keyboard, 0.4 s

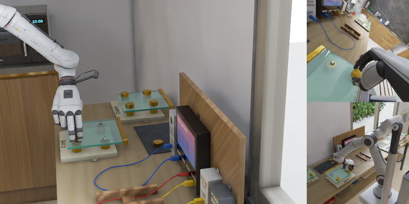R -319 746 1724, 0 100 0, 12 0 -99, 30, tips 20 40 176, 34 90 177, 8 92 177, -14 60 79, -31 59 72. Base. Camera 829, -1 34 94, 100 3 0

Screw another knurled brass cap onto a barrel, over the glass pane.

> d1 r7 w1 x15
